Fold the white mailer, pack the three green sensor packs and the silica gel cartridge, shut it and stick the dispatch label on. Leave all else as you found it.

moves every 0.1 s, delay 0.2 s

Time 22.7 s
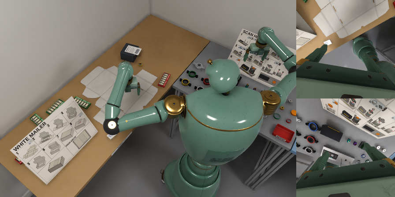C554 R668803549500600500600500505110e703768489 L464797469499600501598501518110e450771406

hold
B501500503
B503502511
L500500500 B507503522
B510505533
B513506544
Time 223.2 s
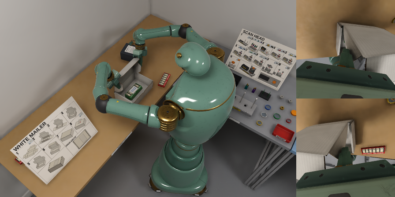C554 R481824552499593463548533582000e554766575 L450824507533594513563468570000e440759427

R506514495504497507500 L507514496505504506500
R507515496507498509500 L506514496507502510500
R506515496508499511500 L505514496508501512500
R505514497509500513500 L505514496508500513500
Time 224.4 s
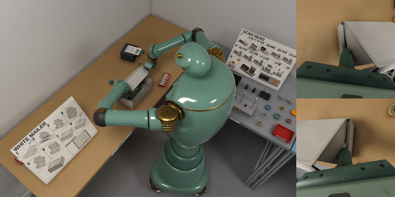C554 R487839550461591490529523593000e577777579 L456839502497591541580478556000e438766412

R500501500 L500508499502500503500
L499508500
L498507500
hold
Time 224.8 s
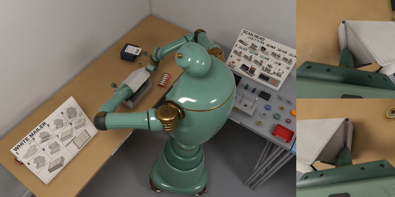C554 R488841550456590493528521593000e578778579 L456841501491588546581480554000e438769410

hold
hold
hold
R499501500
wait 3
R507485501
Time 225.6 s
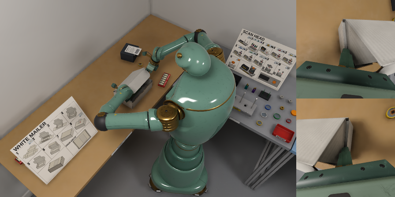C554 R487841550456590493528521593000e578778579 L456842502491588547581479554000e438769410

R515469503
R520458504
R522455504500500500514
R520455503501497499507
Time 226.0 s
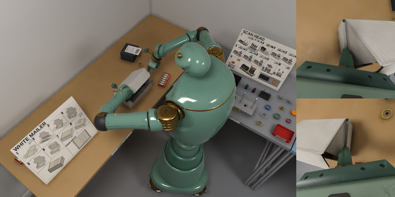C554 R493830551456589493528521593000e584773580 L456842502491588547581479554000e438769410

R516460500501494498504
R506472496500489496500
R498483492500485495512e485488501
R492492490500482494500
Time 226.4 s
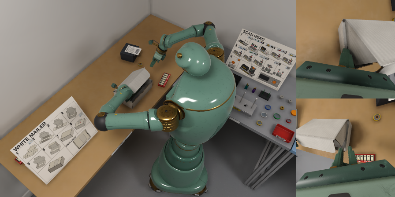C554 R499814550458590490521520596016e589764582 L456842502491588547581479554000e438769410

R490495490501482494511
R490497490501482494500
R490497490501482494512
R490498490501483494500
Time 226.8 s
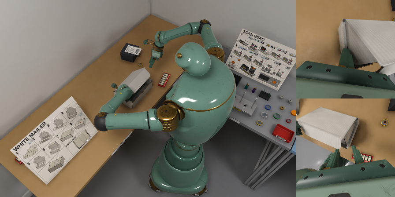C554 R495812546470594482497518598039e580762582 L456842502491588547581479554000e438769410

R490497490501483495511
R490498490501483495500
R490499489501483495510
R490499489502482495500
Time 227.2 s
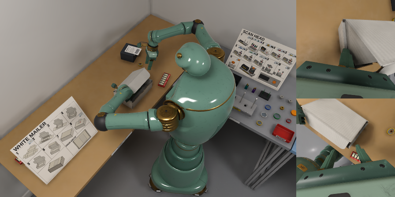C554 R491811542483596477474518595062e568761580 L456842502491588547581479554000e438769410

R490500489503482495509
R490502488503483495500
R489503488503483496509
R489503488503482496500
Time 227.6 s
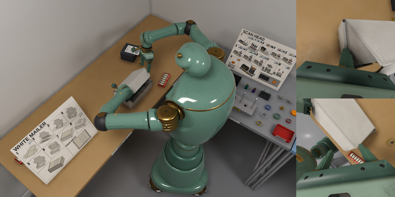C554 R487811537496597477452518586081e556760577 L456842502491588547581479554000e438769410

R489504487503482496508
R488505486504483496500
R488506486504483497508
R488506486504483497500
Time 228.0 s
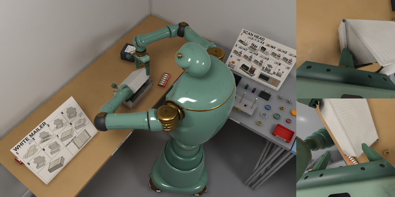C554 R483813531507598482433518572098e545760571 L456842502491588547581479554000e438769410

R490506487504484497500
R493503492503490498500
hold
R500500501500499500500
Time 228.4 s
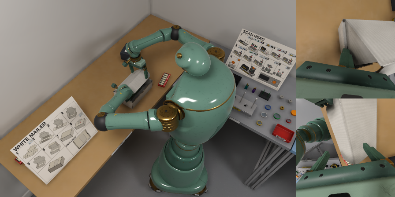C554 R478815526515598490420518557106e535760564 L456842502491588547581479554000e438769410

R500500501
hold
R499503500500500501494
R495516504501500501500
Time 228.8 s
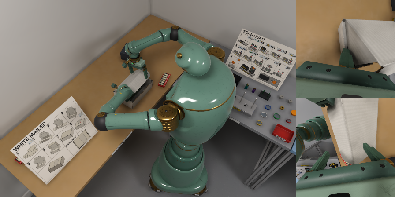C554 R478815526515598490419518556106e535760564 L456842502491588547581479554000e438769410

R492530507502500502483
R494529505503501505500
R499520501505500508496
R502513499507500511500
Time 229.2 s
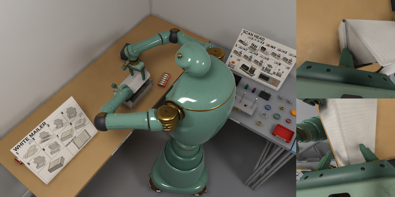C554 R476824528512599492419514557084e535766563 L456842502491588547581479554000e438769410

R503513499507500511494
R501512500508500512500
R500511501509500513490
R499511501509500514490
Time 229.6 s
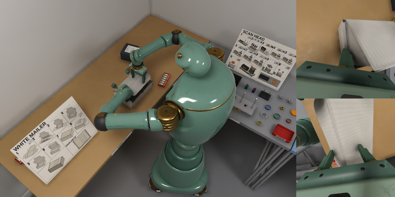C554 R477829528495600503418494557075e540769566 L456842502491588547581479555000e438769410

R499510501509500514493
R498508502509500513496
R497507502508501511500
R497507502503500504506
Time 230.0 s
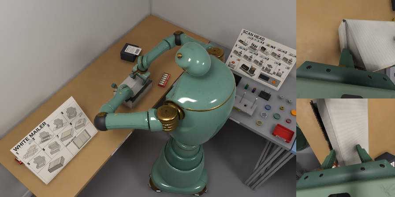C554 R476832528476596516421471555065e543773567 L456842502491588546581479555000e438769410

R498507501498500498500
R500509500499500498507
R503510498502500503490
R505509497503500504500
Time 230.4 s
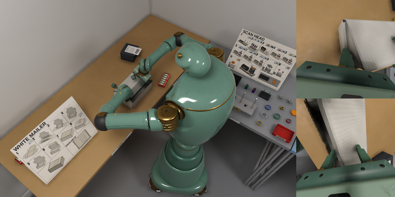C554 R476834529473595519423467555061e543775567 L456842502491588546581479555000e438769410

R506508497
R505507497498500497500
R504507497495500493500
R504507498494500490500
